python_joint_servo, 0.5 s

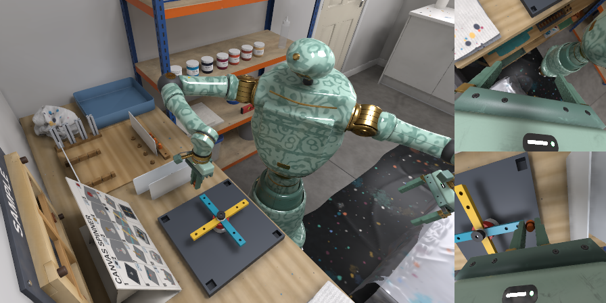R joints 117 54 -111 117 114 -96 120, 476 -269 146, 17 -11 -98, -48 -88 1, 19. L joints -24 80 60 110 163 -122 -10, 361 411 274, 14 -54 -83, -96 -27 1, 110. Torso joints 288. Base. Camera 1047 73 934, -68 -26 -68, -40 91 4
right.servo_j([2.045, 0.948, -1.941, 2.050, 1.984, -1.681, 2.101])
right.gripper.move(0.019)
left.servo_j([-0.427, 1.396, 1.052, 1.927, 2.842, -2.123, -0.168])
left.gripper.move(0.110)
torso.move(0.288)
base.move(0.000, 0.000, 0.000)

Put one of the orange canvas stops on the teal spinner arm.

right.servo_j([2.022, 0.826, -1.936, 2.036, 1.975, -1.654, 2.197])
right.gripper.move(0.016)
